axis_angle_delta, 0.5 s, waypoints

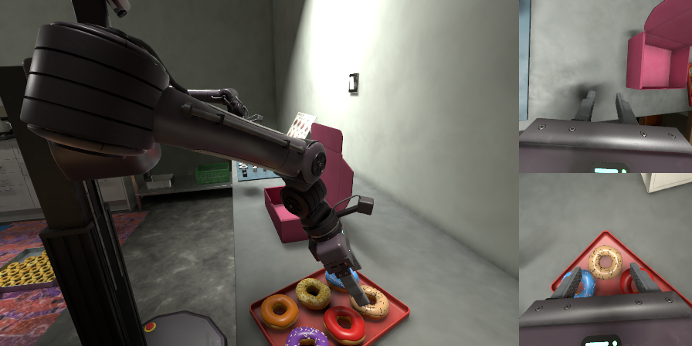R 548 -377 68, 46 -20 -86, -41 -91 0, 82. L 471 308 169, 28 -40 -87, -7 -92 39, 35. Base. Camera 306 -732 431, 16 94 -31, 98 -19 -6

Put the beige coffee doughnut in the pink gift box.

right position: 2.3 -1.0 -4.5; rotation: 0.03 0.07 -1.00 2.7; gripper: 7.9
left position: 0.1 0.0 -0.1
base: 0.0 0.0 0.0
